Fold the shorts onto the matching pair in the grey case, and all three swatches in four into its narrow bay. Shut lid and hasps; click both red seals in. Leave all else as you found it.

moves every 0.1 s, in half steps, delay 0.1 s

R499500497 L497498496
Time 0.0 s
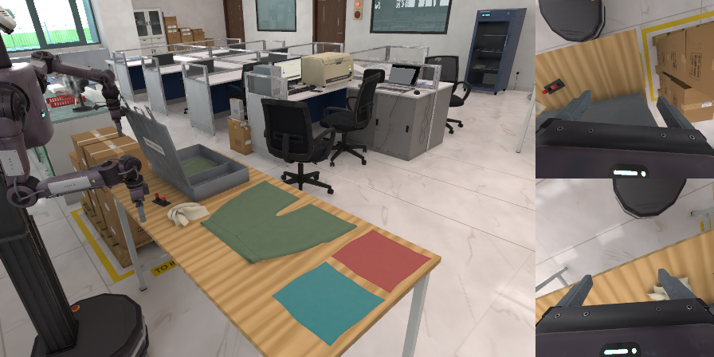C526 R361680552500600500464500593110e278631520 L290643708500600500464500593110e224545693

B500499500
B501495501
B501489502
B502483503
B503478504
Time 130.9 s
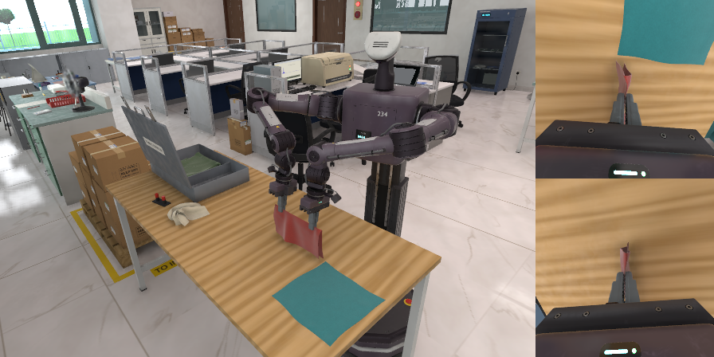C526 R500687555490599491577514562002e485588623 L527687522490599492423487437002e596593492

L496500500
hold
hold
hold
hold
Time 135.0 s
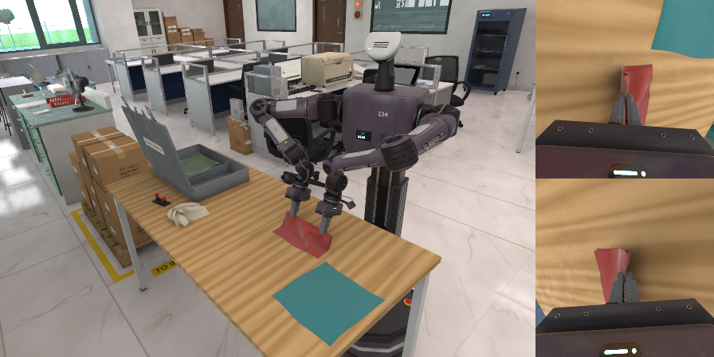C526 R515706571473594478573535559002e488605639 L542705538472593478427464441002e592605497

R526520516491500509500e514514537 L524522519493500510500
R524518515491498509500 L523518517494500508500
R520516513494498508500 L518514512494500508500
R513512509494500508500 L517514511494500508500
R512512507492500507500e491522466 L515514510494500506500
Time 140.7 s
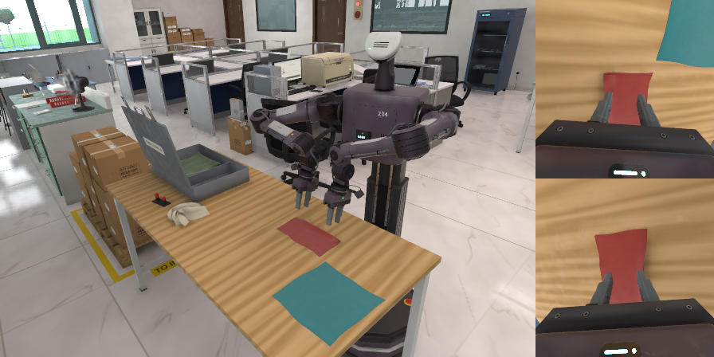C526 R524693570484598486576521562040e487614632 L551693537483598487424479439040e598593491

R496464461506500492500e489450453 L498466461506500492500
R497468467506500494500e495468463 L498470470506500494500
R500480482504500497500e497484476 L499480484505500496500
R501492494e497490489
Re499500497 L502498501
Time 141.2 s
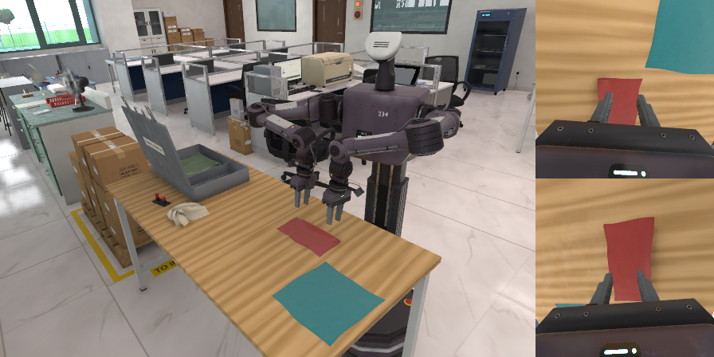C526 R523685562489599491577514563040e484604621 L549686528489599492423486438040e604588486

hold
hold
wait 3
L503500499
hold
hold
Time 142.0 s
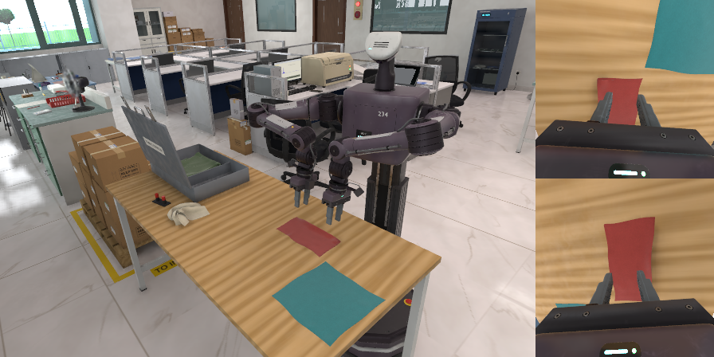C526 R522685562489599491577514562040e484604621 L549686528489599492423486438040e604588486

R506500476501500498500e497488471 L506498476
R506500451e498482444 L507500449501500498500
R506500424502500496500e504468420 L506502424502500496500
R507504411e509456405 L507504411502500496500
R506506408504500497500e518450403 L508506409504500497500
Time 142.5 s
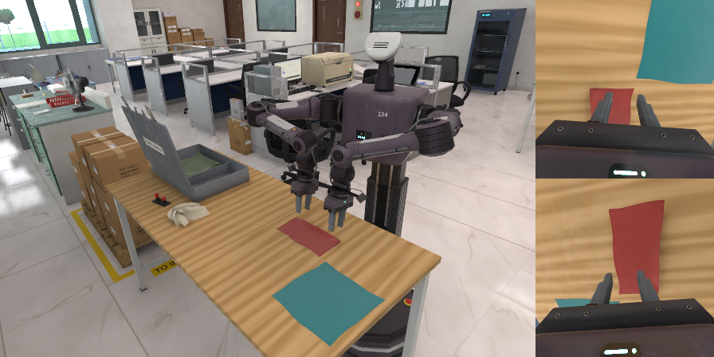C526 R523686549491599492577512563040e484599610 L550686516491599492423488438040e610588483

R506506412504500497500e523454410 L506506412504500497500
R503508418502500496500e524476425 L504510416502500496500
R502512420502500496500e524498433 L502512420502500496500
R503516422502500496500e528512435 L503514422
R502516424502500496500e531514437 L500514423501500498500
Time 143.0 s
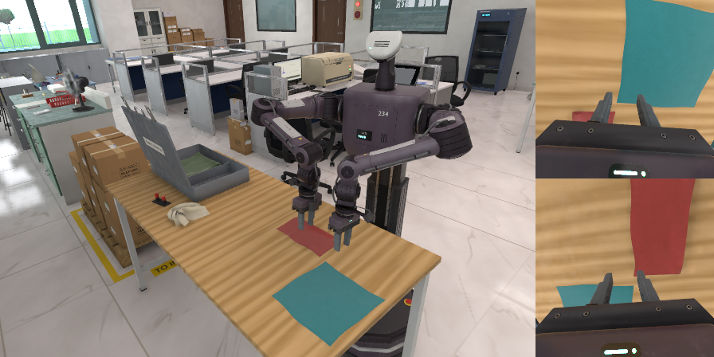C526 R523689525494600496577507563040e490591586 L550689492494600496422493437040e619588478

R503518427502500496500e530516443 L499518425502500496500
R501518430502500496500e534516444 L500520428502498496500
R499520434502500496500 L500520432502498496500
R496522435502500496500 L498522436504500497500
R497524437502500496500 L495524436
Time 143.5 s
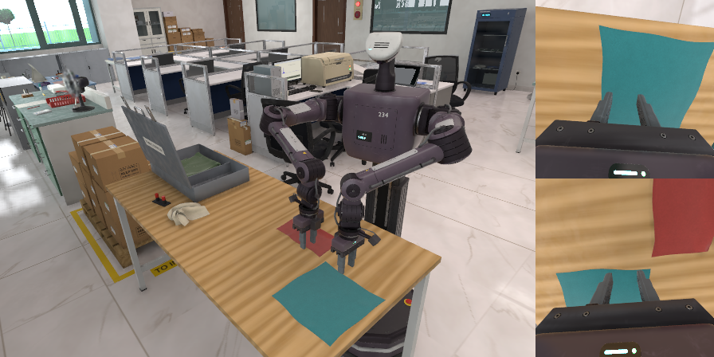C526 R523695505498600499578502563040e499595570 L550695471498600498423497437040e619591478

R496528439 L495526436502500496500
R494532438501500498500 L494530438
R492538442 L492536442
R491550448 L492550446
R493560458 L494560456
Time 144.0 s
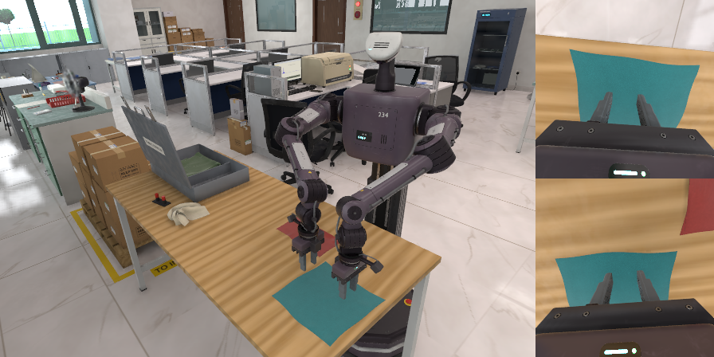C526 R521705487500600501578499563040e513603556 L548704453500600500422500437040e610599482

R496556478 L496556478
R497542496 L499542497
R498522504 L502522505
hold
hold
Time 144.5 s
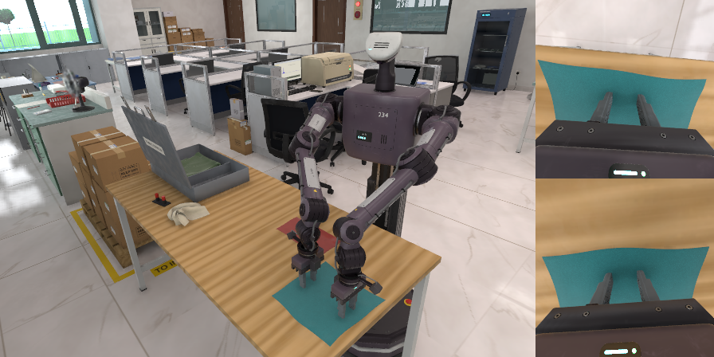C526 R520716482500600500578500563040e526614550 L546716448499600500422499437040e603611488

hold
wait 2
R500498509
R499498511 L505496507
R499496511
hold
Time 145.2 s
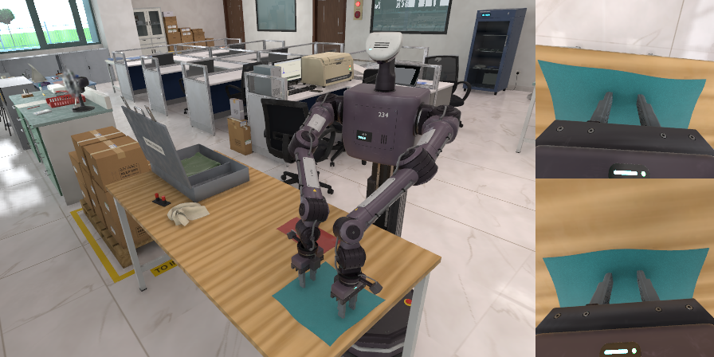C526 R520717483500600500578500563040e525613550 L546716449499600500422499437040e603611488

hold
hold
hold
R502502505 L504502505
L503504506
L502504505
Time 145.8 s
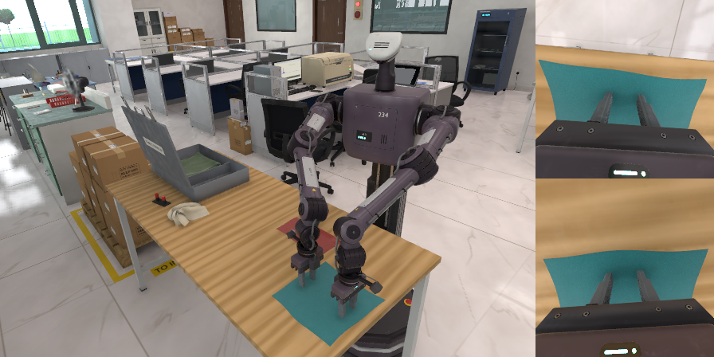C526 R520717483500600500578500563040e524613551 L546716449499600500422499437040e603611488

R502500505 L503504504
L504504505
R502500505 L505504503
R500502504 L505506503
hold
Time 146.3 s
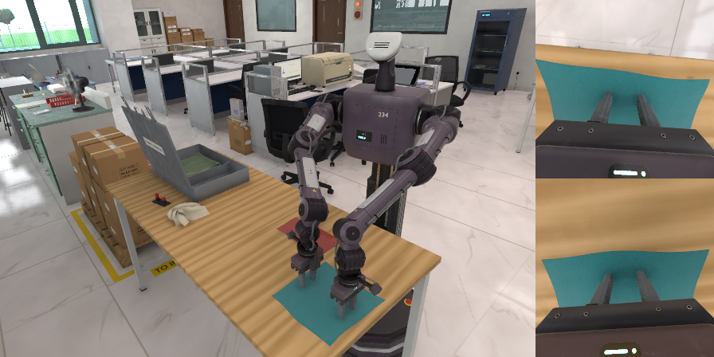C526 R520717483500600500578500563040e524614551 L546717449499600500422499437040e602613489

R501500503
R501500503
L504504505
R503502504500500500493 L504504505500500500492
hold
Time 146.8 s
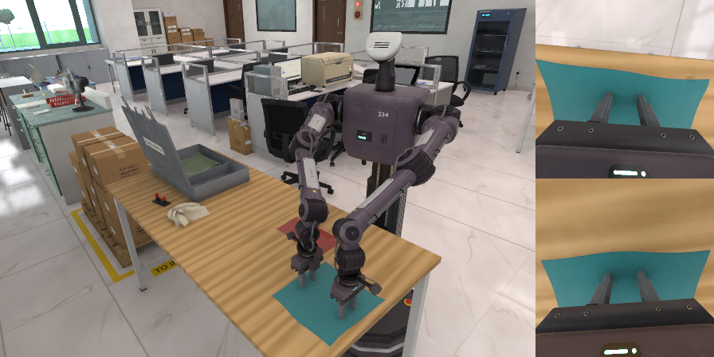C526 R520718483500600500578500563040e525614550 L546717449499600500422499437040e602613489

hold
hold
R502504505 L504506505
hold
R502502505500500500496 L504504505500500500496
hold
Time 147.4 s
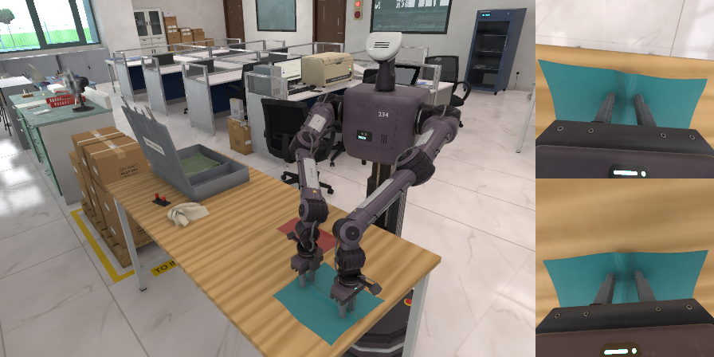C526 R520718483500600500578500563033e525615550 L546717449499600500422499437033e602613489

R502504505
L504506505
R502502505500500500494 L504506505500500500495
L504504505
hold
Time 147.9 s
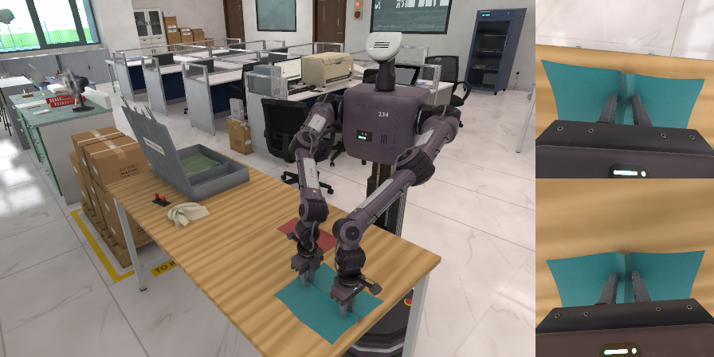C526 R520718483500600500578500563023e525614550 L546717449500600500422500437024e602613489

R500504504
R500504504500500500495 L504504505500500500494
R502502505
hold
R502504505 L504506505
R502504505500500500495 L504504505500500500495
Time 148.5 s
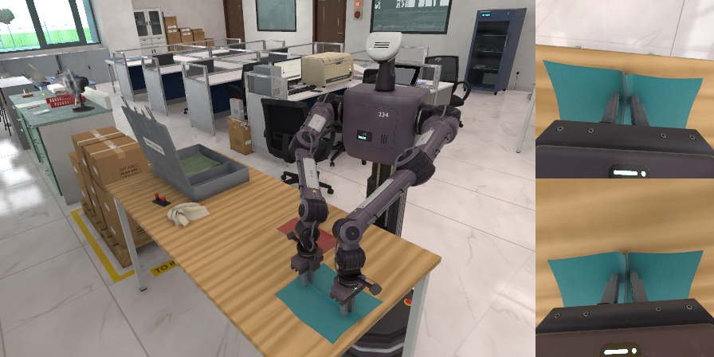C526 R520718483500600500578500563018e525614550 L546717449500600500422500437018e602613489

hold
hold
R502502505
R502502505500500500496 L504506505500498500496
hold
L504504505
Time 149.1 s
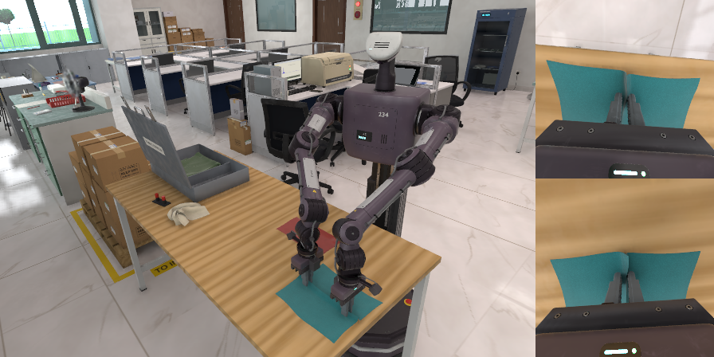C526 R520718483500600500578500563010e525614550 L546717449500600500422499437009e602613489

R500504504
R500504504500500500497 L504504505500500500497
hold
L506504506500500500504
R502502505
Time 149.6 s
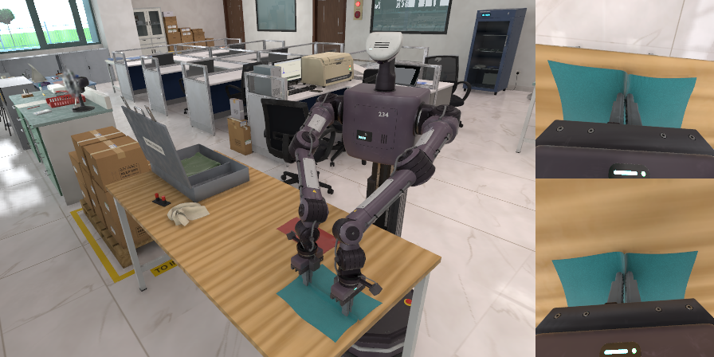C526 R520718483500600500578500563004e525614550 L546717449499600500422499437003e602613489

R502502505500500500495 L504506505501500498495
R502504505
hold
L506504506
hold
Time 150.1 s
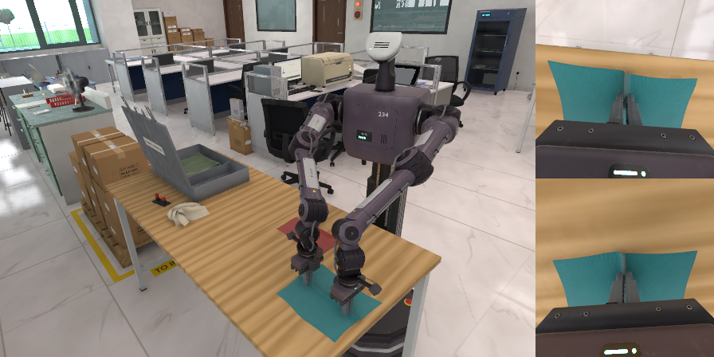C526 R520718483500600500578500563002e525614550 L546717449500600500422500437002e601613490

L506504506500500500500
R502502505
L506506506
hold
R502504505 L506504506
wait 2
R502492505 L506492506
